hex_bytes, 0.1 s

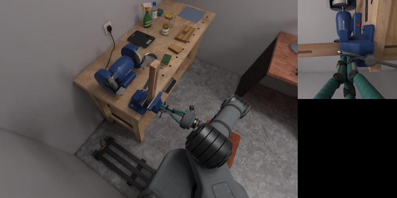R 83 781 398, -86 0 51, 33 76 56, 2. Base. Camera 1764, 0 86 50, 100 0 0

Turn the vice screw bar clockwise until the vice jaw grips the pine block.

8448A3806800800800FFF800800800
